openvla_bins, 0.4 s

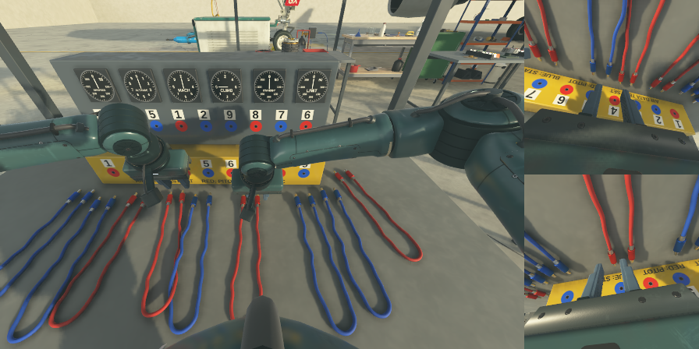R -12 57 535, -1 43 90, -100 2 -2, 30. L -209 22 486, -2 42 91, -100 3 -3, 34. Base. Head 0 40. Camera 443, 0 -77 -64

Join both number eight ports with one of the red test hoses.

126 140 152 128 128 128 69 128 128 128 128 128 128 78 128 128 128 128 128
